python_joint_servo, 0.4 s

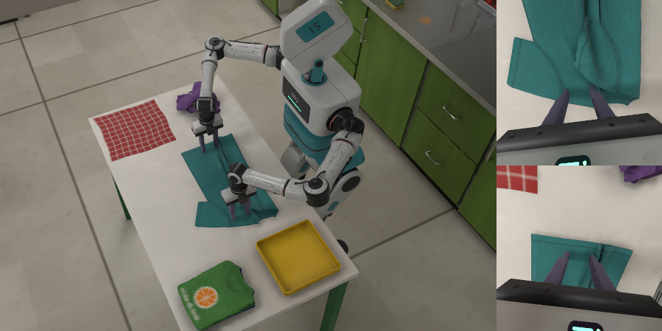R joints 91 44 -102 104 -92 79 151, 447 -200 825, -1 -1 -100, -100 1 1, 49. L joints 90 38 -100 94 -91 80 -34, 487 183 826, 0 0 -100, -100 1 0, 50. Torso joints 319. Base. Camera 987 1259 2557, -29 -57 -77, -89 46 -1
right.servo_j([1.585, 0.773, -1.783, 1.820, -1.605, 1.382, 2.629])
right.gripper.move(0.049)
left.servo_j([1.564, 0.662, -1.748, 1.638, -1.587, 1.395, -0.601])
left.gripper.move(0.050)
torso.move(0.319)
base.move(0.000, 0.000, 0.000)

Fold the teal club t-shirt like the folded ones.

right.servo_j([1.603, 0.738, -1.752, 1.693, -1.562, 1.416, 2.540])
right.gripper.move(0.040)
left.servo_j([1.572, 0.508, -1.713, 1.363, -1.536, 1.442, -0.728])
left.gripper.move(0.039)
